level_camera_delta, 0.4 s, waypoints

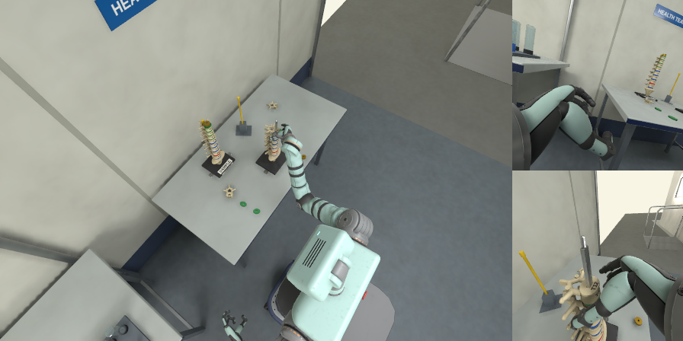R 64 1051 762, -59 67 45, 60 0 80, 60, tips 13 -10 103, 12 89 104, 5 36 63. L -135 1292 -23, 20 39 90, 93 20 -30, 34, tips 13 -7 93, 13 -72 93, 5 -37 62. Base. Camera 2056, -3 89 46, 100 4 0

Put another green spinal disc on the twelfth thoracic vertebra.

R527493475506495500485t500511497i500490497m500500500 L500500500500500500501t501500500i500500500m500500500 B500500500
